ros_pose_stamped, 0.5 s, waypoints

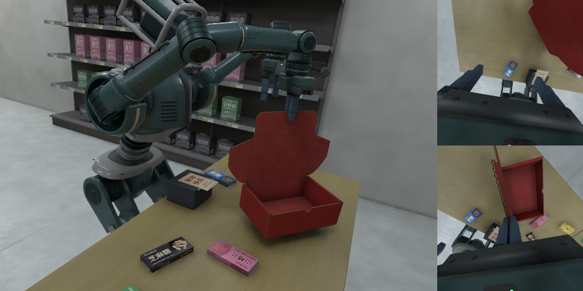R 487 46 332, 1 -1 -100, 78 -63 2, 2. L 372 188 360, 0 0 -100, 0 -100 0, 110. Base. Camera 697 -819 534, -42 84 -34, 88 47 9
right_pose: {position: {x: 0.4870, y: 0.0460, z: 0.3323}, orientation: {x: 0.903, y: 0.430, z: 0.003, w: 0.007}}
right_gripper: {position: 0.0022}
left_pose: {position: {x: 0.3719, y: 0.1878, z: 0.3597}, orientation: {x: -1.000, y: 0.000, z: 0.000, w: 0.000}}
left_gripper: {position: 0.1100}
base: {forward: 0.0000, left: 0.0000, turn_left: 0.000}

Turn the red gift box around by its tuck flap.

right_pose: {position: {x: 0.4970, y: 0.0463, z: 0.3324}, orientation: {x: 0.968, y: 0.252, z: 0.007, w: 0.007}}
right_gripper: {position: 0.0001}
left_pose: {position: {x: 0.3717, y: 0.1880, z: 0.3596}, orientation: {x: -1.000, y: 0.000, z: 0.000, w: 0.000}}
